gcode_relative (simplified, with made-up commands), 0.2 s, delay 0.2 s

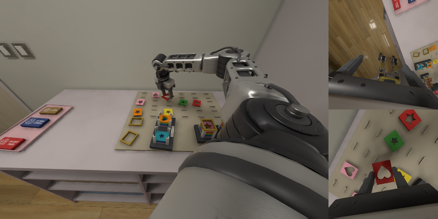R 444 -511 951, -2 -26 -96, -100 10 0, 50. L 481 206 1340, 0 0 -100, 0 -100 0, 110. Base. Head -50 40. Camera 95 -65 1313, 49 -59 -64, -77 -64 0

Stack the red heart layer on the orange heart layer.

T1 G91 G1 X-25.6 Y36.9 Z8.8 A0.0 B0.0 C-13.9 S45.6
